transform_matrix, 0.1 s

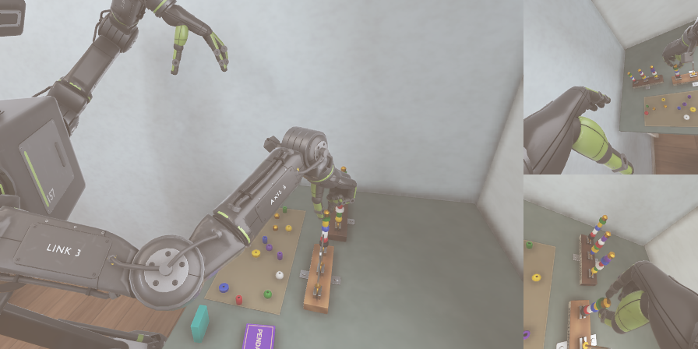R 660 -110 144, 1 0 -100, 87 50 1, 11, tips 16 28 124, 16 63 126, 7 44 77, -10 40 69, -21 39 62. L 425 142 438, 0 0 -100, -100 0 0, 96, tips 15 12 123, 21 -106 124, 4 -106 125, -13 -107 122, -28 -104 102. Base. Camera 393 -632 544, 19 86 -47, 97 -24 -4
right matrix: -0.500 0.866 0.015 0.660 0.866 0.500 0.000 -0.110 -0.007 0.013 -1.000 0.144; gripper: 0.011; thumb: 0.016 0.028 0.124; index: 0.016 0.063 0.126; middle: 0.007 0.044 0.077; ring: -0.010 0.040 0.069; little: -0.021 0.039 0.062
left matrix: 0.001 -1.000 -0.001 0.425 -1.000 -0.001 0.000 0.142 0.000 0.001 -1.000 0.438; gripper: 0.096; thumb: 0.015 0.012 0.123; index: 0.021 -0.106 0.124; middle: 0.004 -0.106 0.125; ring: -0.013 -0.107 0.122; little: -0.028 -0.104 0.102
base: 0.000 0.000 0.000

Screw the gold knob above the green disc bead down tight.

right matrix: -0.499 0.866 0.015 0.660 0.866 0.499 0.000 -0.110 -0.008 0.013 -1.000 0.144; gripper: 0.006; thumb: 0.003 0.032 0.124; index: 0.027 0.060 0.126; middle: 0.007 0.044 0.076; little: -0.020 0.039 0.062
left matrix: 0.001 -1.000 -0.002 0.425 -1.000 -0.001 -0.001 0.142 0.001 0.002 -1.000 0.438
